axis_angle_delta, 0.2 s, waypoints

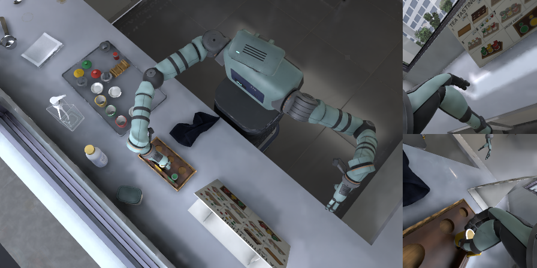R 607 -51 57, 0 -1 -100, -16 99 -1, 21, tips 13 23 104, 18 55 105, 3 58 106. L 253 563 145, 0 -1 -100, -94 -34 0, 81, tips 13 10 103, 18 -89 104, 3 -89 105. Base. Camera 781 306 1479, -26 -22 -94, -68 73 2

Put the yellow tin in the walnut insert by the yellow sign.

right position: 0.1 0.0 -0.1; rotation: 0.68 -0.73 0.00 1.4; gripper: 0.6; thumb: 0.0 0.7 -0.2; index: 0.0 -0.2 0.0; middle: 0.0 -0.5 -0.1
left position: 0.0 0.0 0.0
base: 0.0 0.0 0.0
